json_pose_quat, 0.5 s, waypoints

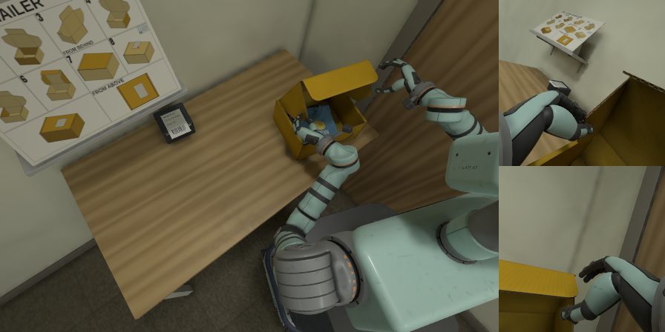R 495 -205 315, 61 36 -71, 79 -36 49, 57, tips 13 5 105, 18 74 105, 4 74 105. L 496 23 199, 94 -24 -23, -25 -97 0, 1, tips 13 -32 105, 18 -46 106, 4 -45 106. Base. Camera 66 353 897, 40 -14 -91, -28 -96 3
{"right": {"position": [0.495, -0.205, 0.315], "rotation": [0.044, 0.732, 0.563, 0.381], "gripper": 0.057, "thumb": [0.013, 0.005, 0.105], "index": [0.018, 0.074, 0.105], "middle": [0.004, 0.074, 0.105]}, "left": {"position": [0.496, 0.023, 0.199], "rotation": [0.077, 0.779, -0.099, 0.615], "gripper": 0.001, "thumb": [0.013, -0.032, 0.105], "index": [0.018, -0.046, 0.106], "middle": [0.004, -0.045, 0.106]}, "base": [0.000, 0.000, 0.000]}

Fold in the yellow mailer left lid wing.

{"right": {"position": [0.499, -0.180, 0.321], "rotation": [0.081, 0.699, 0.645, 0.297], "index": [0.018, 0.075, 0.105]}, "left": {"position": [0.492, 0.022, 0.190], "rotation": [0.082, 0.777, -0.107, 0.614], "gripper": 0.000, "thumb": [0.014, -0.040, 0.102], "index": [0.017, -0.040, 0.104], "middle": [0.004, -0.041, 0.104]}}
